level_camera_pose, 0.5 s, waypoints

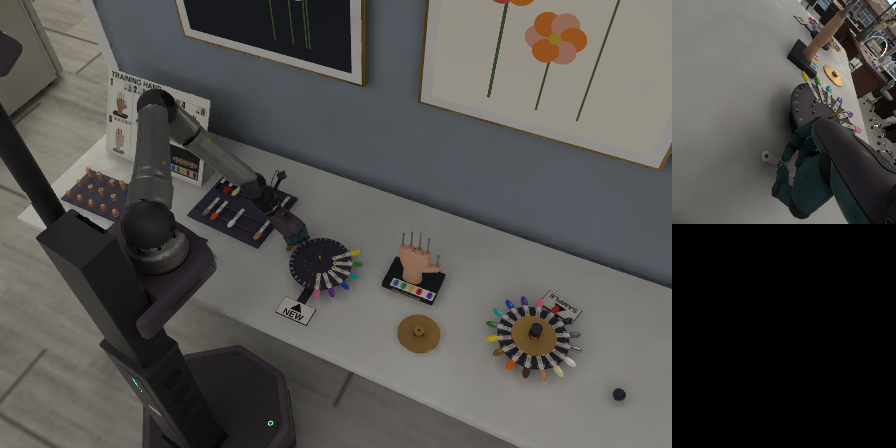R -188 1486 1148, 0 100 0, 86 0 -50, 0, tips 18 35 107, 19 56 107, 7 44 67, -10 41 60, -21 41 54. Base. Camera 1501, -3 78 63, 100 4 0
R453871537500600500586500450000t500500500i500500500m500500500r500500500l500500500 B500500500

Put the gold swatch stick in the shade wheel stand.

R454865537500600499590500456000t501505498i500496499m500501496r500501497l500501497
